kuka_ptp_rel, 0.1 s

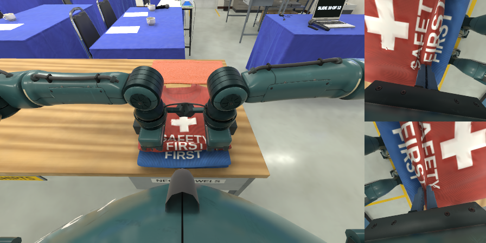R joints 93 32 -95 126 86 -87 4, 342 -82 860, 8 -2 -100, 100 -1 8, 8. L joints 86 30 -87 124 83 -93 2, 343 67 861, 8 0 -100, -100 3 -8, 2. Torso joints 298. Base. Head 0 48. Camera 107 0 1224, 67 0 -74, 0 -100 0

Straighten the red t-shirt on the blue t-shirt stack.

R: PTP_REL {A1 0.36, A2 0.22, A3 0.30, A4 0.23, A5 0.49, A6 -0.24, A7 -0.03}
R: GRIP(7.6)
L: PTP_REL {A1 0.38, A2 0.12, A3 0.43, A4 0.37, A5 0.62, A6 -0.36, A7 0.23}
L: GRIP(0.0)
